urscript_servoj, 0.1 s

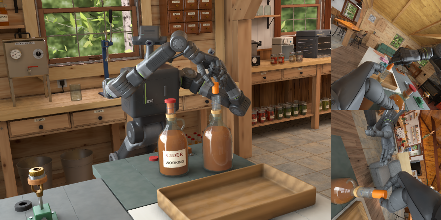R joints 106 11 -54 58 -84 83 112, 608 18 1147, 50 16 -85, -30 95 0, 11, tips 15 29 124, 15 64 125, 7 45 63, -10 43 55, -22 42 51. L joints 57 40 -21 134 50 -67 100, 472 78 1130, 26 -92 -29, -97 -23 -12, 96, tips 15 12 123, 21 -106 124, 4 -106 125, -13 -107 122, -28 -104 102. Torso joints 212. Base. Camera 1828 -832 1375, -87 44 -22, 46 88 -6
servoj([1.8464, 0.1976, -0.9508, 1.0145, -1.4578, 1.4423, 1.9567]) # right
rq_move(226) # right
set_thumb([0.015, 0.029, 0.124]) # right
set_index([0.015, 0.064, 0.125]) # right
set_middle([0.007, 0.045, 0.063]) # right
set_ring([-0.010, 0.043, 0.055]) # right
set_little([-0.022, 0.042, 0.051]) # right
servoj([0.9874, 0.6920, -0.3697, 2.3338, 0.8738, -1.1717, 1.7539]) # left
rq_move(0) # left
set_thumb([0.015, 0.012, 0.123]) # left
set_index([0.021, -0.106, 0.124]) # left
set_middle([0.004, -0.106, 0.125]) # left
set_ring([-0.013, -0.107, 0.122]) # left
set_little([-0.028, -0.104, 0.102]) # left
set_torso([0.212])
set_base([0.000, 0.000, 0.0000])

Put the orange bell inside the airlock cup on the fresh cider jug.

servoj([1.8388, 0.2021, -0.9494, 1.0238, -1.4567, 1.4380, 1.9539]) # right
rq_move(255) # right
set_thumb([0.016, 0.037, 0.122]) # right
set_index([0.017, 0.057, 0.123]) # right
set_ring([-0.010, 0.044, 0.055]) # right
set_little([-0.021, 0.041, 0.051]) # right
set_base([0.000, 0.000, -0.0001])
